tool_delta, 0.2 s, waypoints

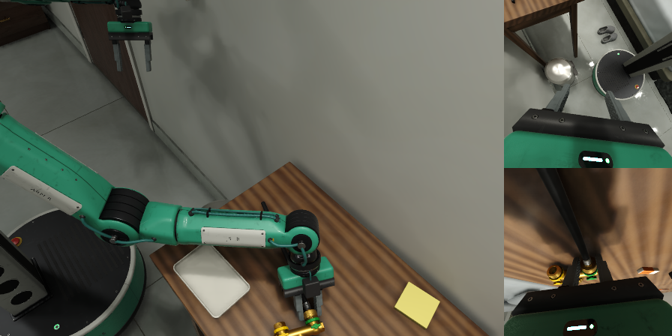R 124 872 286, 13 87 -48, 97 -1 24, 30. L -338 681 911, -1 86 -51, -100 -3 -3, 70. Camera 891, 0 78 62, 100 0 0

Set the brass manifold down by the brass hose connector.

R501500503500500500487 L500500500500500500500
